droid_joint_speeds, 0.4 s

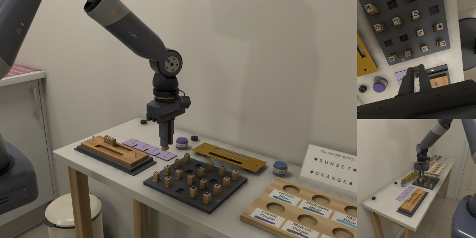R joints 19 45 87 -1 48 64, 502 -155 90, 0 -1 -100, -99 -14 0, 13. Torso joints 547. Camera -95 -801 493, 66 66 -36, 71 -70 1

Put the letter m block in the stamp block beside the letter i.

[-0.47, -0.20, 0.39, 0.01, -0.19, 0.46, 0.94, 0.000]
